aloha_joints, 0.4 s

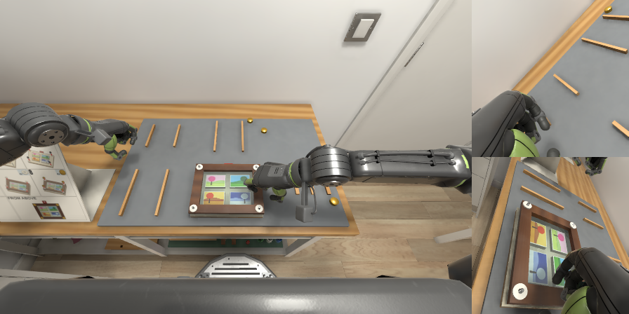R joints 78 55 -100 137 56 -47 26, 313 -80 81, -1 0 -100, 42 91 0, 22, tips 17 21 108, 17 72 108, 7 43 71, -10 41 62, -21 39 55. L joints 79 83 -85 121 68 -52 30, 439 326 135, -1 0 -100, -97 25 1, 14, tips 17 -26 106, 17 -67 108, 6 -44 74, -10 -40 66, -21 -39 60. Torso joints 431. Base. Head 0 54. Camera 95 1 570, 59 0 -81, 0 -100 0
[1.372, 1.441, -1.489, 2.103, 1.186, -0.906, 0.526, 0.15, 0.017, -0.026, 0.106, 0.017, -0.067, 0.108, 0.006, -0.044, 0.074, -0.010, -0.040, 0.066, -0.021, -0.039, 0.060, 1.362, 0.959, -1.743, 2.388, 0.976, -0.824, 0.452, 0.23, 0.017, 0.021, 0.108, 0.017, 0.072, 0.108, 0.007, 0.043, 0.071, -0.010, 0.041, 0.062, -0.021, 0.039, 0.055, 0.431, 0.000, 0.000, 0.000, -0.002, 0.942]

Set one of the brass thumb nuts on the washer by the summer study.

[1.373, 1.441, -1.489, 2.104, 1.187, -0.907, 0.526, 0.15, 0.017, -0.026, 0.106, 0.017, -0.067, 0.108, 0.006, -0.044, 0.074, -0.010, -0.040, 0.066, -0.021, -0.039, 0.060, 1.375, 0.978, -1.678, 2.292, 0.944, -0.894, 0.644, 0.23, 0.017, 0.021, 0.106, 0.017, 0.072, 0.108, 0.007, 0.044, 0.073, -0.010, 0.041, 0.065, -0.021, 0.039, 0.058, 0.430, 0.000, 0.000, 0.000, 0.000, 0.941]
